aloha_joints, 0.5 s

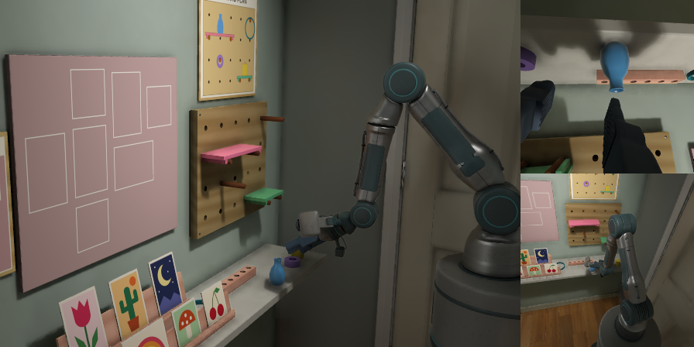R joints -23 34 139 2 -52 19, 549 210 112, 79 31 -52, -17 94 29, 62. Torso joints 131. Base. Camera -457 1544 665, 63 -75 -19, -76 -65 2
[-0.394, 0.597, 2.422, 0.028, -0.900, 0.338, 0.69, 0.131, 0.000, 0.000, 0.000]

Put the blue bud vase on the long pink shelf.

[-0.478, 0.610, 2.413, 0.069, -0.769, 0.027, 0.69, 0.131, 0.000, 0.000, 0.000]
